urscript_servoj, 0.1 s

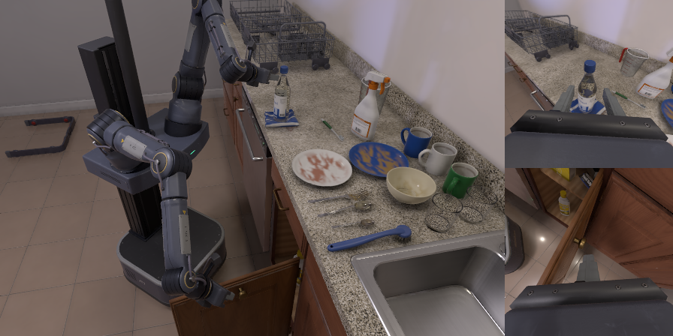R joints 7 83 -61 53 -91 -73 -150, 632 -329 603, 30 53 -79, 95 -17 25, 0. L joints -33 17 -7 111 -73 103 -52, 393 299 1025, 10 91 -39, 99 -11 0, 54. Torso joints 511. Camera 989 -775 1555, -41 66 -62, 85 53 0
servoj([0.1271, 1.4542, -1.0567, 0.9324, -1.5851, -1.2786, -2.6197]) # right
rq_move(255) # right
servoj([-0.5803, 0.3047, -0.1173, 1.9350, -1.2694, 1.7960, -0.9049]) # left
rq_move(129) # left
set_torso([0.511])

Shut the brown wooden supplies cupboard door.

servoj([0.1560, 1.5246, -1.0304, 0.9074, -1.5669, -1.2300, -2.6656]) # right
